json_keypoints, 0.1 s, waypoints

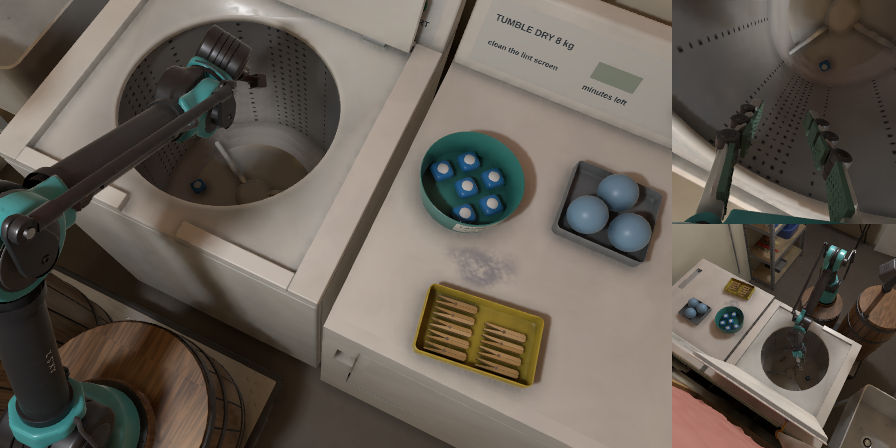R 83 630 433, -39 17 -90, 17 -95 -26, 52. Camera 582 125 1410, -13 34 -93, 90 43 3
{"arm": {"points": [129.6, 609.0, 541.3, 76.5, 664.1, 442.1, 89.1, 595.5, 423.5]}}

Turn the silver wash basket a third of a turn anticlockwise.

{"arm": {"points": [112.2, 616.2, 482.0, 57.9, 658.7, 377.4, 80.1, 591.5, 363.4]}}
